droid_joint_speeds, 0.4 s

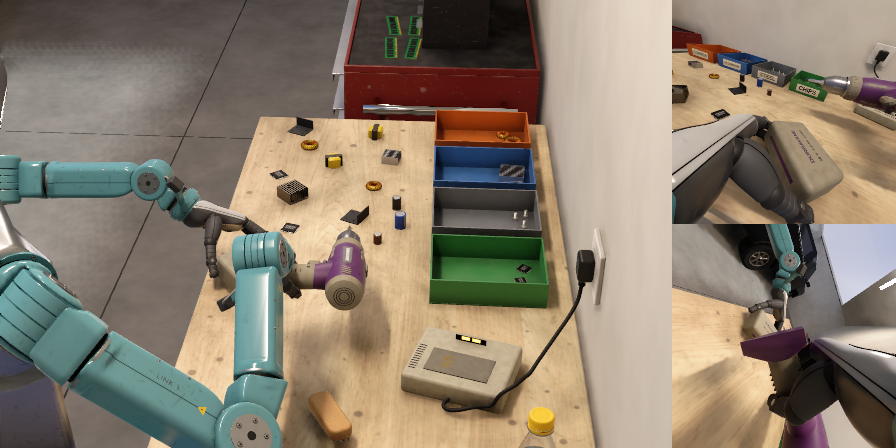R joints 43 41 -32 120 50 -65 -21, 529 -154 108, 50 -2 -86, 41 89 21, 15, tips 17 30 121, 21 60 123, 5 61 126. L joints 60 35 -63 86 78 -39 49, 566 46 29, -20 -76 -62, -98 13 14, 96, tips 11 8 123, 22 -116 116, 3 -108 123. Torso joints 312. Camera -362 -1346 1117, 54 66 -52, 77 -64 -1

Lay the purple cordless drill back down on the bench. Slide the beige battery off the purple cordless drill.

[-0.37, -0.06, -0.01, -0.22, -0.08, 0.41, -0.15, 1.00, 0.000, 0.003, 0.002, 0.000, 0.005, 0.003, 0.000, -0.008, -0.001, 0.01, -0.01, -0.01, -0.01, -0.01, -0.02, 0.01, 0.06, 0.000, 0.000, 0.000, 0.000, 0.000, 0.000, 0.000, 0.000, 0.000, 0.000]
